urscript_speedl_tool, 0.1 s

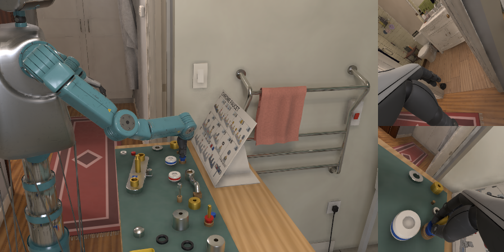R -13 727 1402, 0 100 6, 4 -6 100, 1, tips 16 39 124, 24 54 126, 7 55 125. L -467 617 1753, 0 100 0, -71 0 -71, 96, tips 15 12 123, 21 -106 124, 4 -106 125. Base. Camera 780, 1 39 92, 100 -2 0

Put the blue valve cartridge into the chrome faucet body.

speedl(in_tool([0.031, -0.034, -0.115, -0.04, -0.01, 0.13]), a=5) # right
rq_move(255) # right
set_thumb([0.000, 0.000, 0.000]) # right
set_index([0.000, 0.000, 0.000]) # right
set_middle([0.000, 0.000, 0.000]) # right
speedl(in_tool([0.000, 0.000, 0.000, 0.00, 0.00, 0.00]), a=5) # left
rq_move(0) # left
set_thumb([0.000, 0.000, 0.000]) # left
set_index([0.000, 0.000, 0.000]) # left
set_middle([0.000, 0.000, 0.000]) # left
set_base([0.000, 0.000, 0.00])
